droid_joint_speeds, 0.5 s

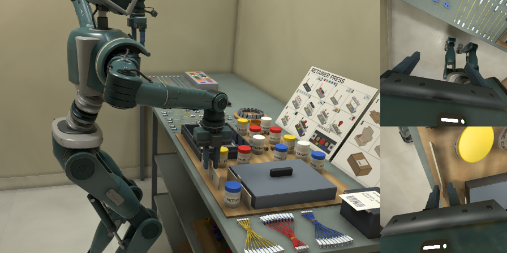R joints 84 110 -98 123 -96 78 -67, 250 -478 51, 0 0 -100, 99 -16 0, 21. L joints 13 128 26 132 -37 90 -134, 240 258 325, 0 0 -100, 0 -100 0, 110. Torso joints 345. Base. Camera -271 -1431 566, 40 85 -34, 91 -41 4

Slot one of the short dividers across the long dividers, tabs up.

[-0.02, -0.01, -0.02, -0.01, -0.01, -0.03, 0.00, 1.00, 0.00, 0.00, 0.00, 0.00, 0.00, 0.00, 0.00, 0.00, 0.000, 0.000, 0.000, 0.000]
